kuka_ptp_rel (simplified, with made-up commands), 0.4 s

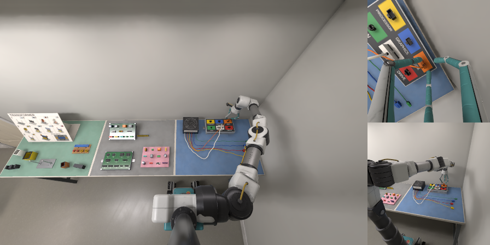R joints 81 38 -119 29 -58 60 -134, 718 -444 108, 14 4 -99, 49 -87 4, 39, tips 0 -28 199, 20 12 199, -23 13 200. Torso joints 543. Base. Camera 43 -11 1199, 49 0 -87, -1 -100 -1

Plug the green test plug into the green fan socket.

PTP_REL {A1 10.98, A2 5.24, A3 -4.54, A4 14.51, A5 -8.85, A6 0.14, A7 23.73}
GRIP(29.6)
SET_thumb({thumb_x 0.0, thumb_y 4.7, thumb_z 0.0})
SET_index({index_x -3.5, index_y -2.7, index_z -0.4})
SET_middle({middle_x 4.7, middle_y -3.0, middle_z 0.0})
